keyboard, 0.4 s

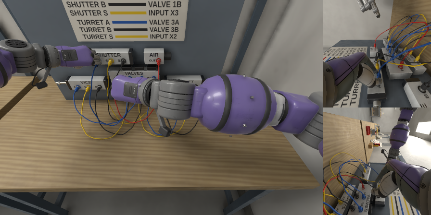R -103 284 363, -13 54 83, -98 -20 -3, 10, tips 15 29 125, 15 64 126, 7 44 74, -10 40 66. L -257 277 529, 12 55 83, -98 20 1, 0, tips 16 -37 124, 16 -59 126, 6 -45 65, -10 -42 58. Base. Head 0 45. Camera 528, 0 70 71, 100 0 0

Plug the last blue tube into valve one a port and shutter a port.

L> a1 r1 w6 x1 thumb 1 -12 -7 index 3 12 -8 middle 0 0 -1 ring 0 -1 -2
